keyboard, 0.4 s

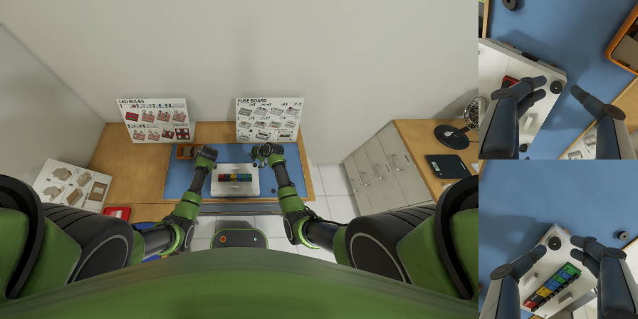R 105 906 441, 0 100 0, 72 0 -70, 36, tips 0 -27 145, 12 26 146, -12 26 147. L -164 904 436, 1 100 0, -36 1 93, 36, tips 0 27 146, 12 -26 147, -12 -26 147. Base. Head 0 63. Camera 1027, 0 89 45, 100 0 0

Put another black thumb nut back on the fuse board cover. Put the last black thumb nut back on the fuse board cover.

R> d22 w1 q38 j1 L> a15 f1 s1 q18
